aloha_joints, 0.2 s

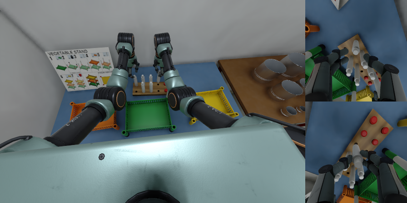R joints 45 -15 62 -11 -107 154, 621 -108 164, 0 0 -100, -83 -56 0, 13, tips 0 -15 144, 12 16 146, -12 15 145. L joints 51 -18 51 -12 -103 153, 635 70 168, 0 0 -100, 79 -62 0, 36, tips 0 27 145, 12 -26 147, -12 -26 147. Torso joints 724. Base. Camera 118 -7 725, 45 -5 -89, -11 -99 0
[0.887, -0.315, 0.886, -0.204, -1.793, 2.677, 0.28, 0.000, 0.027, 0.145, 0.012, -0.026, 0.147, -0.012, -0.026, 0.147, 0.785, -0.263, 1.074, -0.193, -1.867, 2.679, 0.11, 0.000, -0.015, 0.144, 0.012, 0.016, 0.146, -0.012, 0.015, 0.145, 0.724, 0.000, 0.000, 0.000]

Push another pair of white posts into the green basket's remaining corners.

[0.875, -0.306, 0.817, -0.198, -1.711, 2.685, 0.25, 0.000, 0.024, 0.146, 0.012, -0.021, 0.147, -0.012, -0.022, 0.147, 0.785, -0.263, 1.074, -0.193, -1.868, 2.679, 0.00, 0.000, 0.012, 0.128, 0.012, -0.008, 0.135, -0.012, -0.007, 0.135, 0.724, 0.000, 0.000, 0.000]
